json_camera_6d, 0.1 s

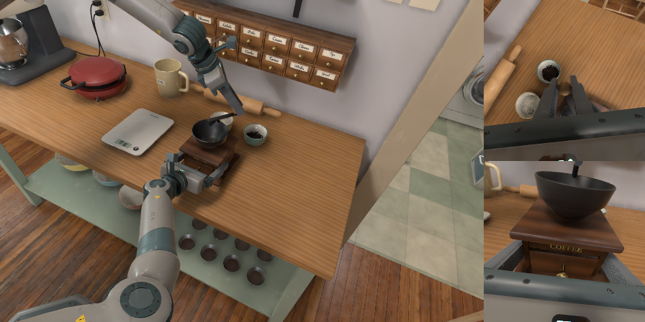R -115 -9 944, 39 -38 84, 90 37 -25, 124. L -9 -163 864, 46 53 71, 19 72 -66, 26. Camera 1606, 8 -68 -72
{"right": {"position": [-0.115, -0.009, 0.944], "rotation": [0.216, -0.845, -0.489, 0.895, 0.371, -0.247], "gripper": 0.124}, "left": {"position": [-0.009, -0.163, 0.864], "rotation": [0.865, -0.445, -0.231, 0.195, 0.724, -0.662], "gripper": 0.026}}

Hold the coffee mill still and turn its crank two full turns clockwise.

{"right": {"position": [-0.114, -0.009, 0.945], "rotation": [0.217, -0.846, -0.487, 0.896, 0.370, -0.245], "gripper": 0.114}, "left": {"position": [0.000, -0.120, 0.824], "rotation": [0.864, -0.449, -0.230, 0.199, 0.722, -0.663], "gripper": 0.023}}
